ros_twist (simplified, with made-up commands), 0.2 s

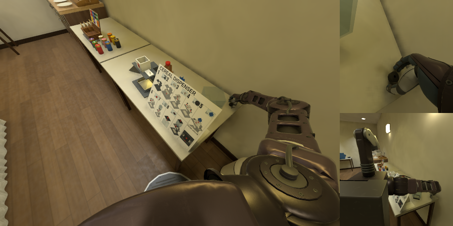R 492 -564 16, 0 0 -100, 93 -36 0, 43, tips 13 12 104, 20 67 105, 6 68 105, -8 34 55, -18 33 50. Base. Camera 120 -22 636, 54 -14 -83, -25 -97 0

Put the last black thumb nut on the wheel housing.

twist: {linear: {x: 0.002, y: 0.003, z: -0.003}, angular: {x: 0.00, y: 0.00, z: 0.00}}
gripper: {position: 0.044}
thumb: {thumb_x: 0.000, thumb_y: 0.000, thumb_z: 0.000}
index: {index_x: 0.000, index_y: 0.000, index_z: 0.000}
middle: {middle_x: 0.000, middle_y: 0.000, middle_z: 0.000}
ring: {ring_x: 0.000, ring_y: 0.000, ring_z: 0.000}
little: {little_x: 0.000, little_y: 0.000, little_z: 0.000}
cmd_vel: {linear: {x: 0.000, y: 0.000}, angular: {z: 0.00}}
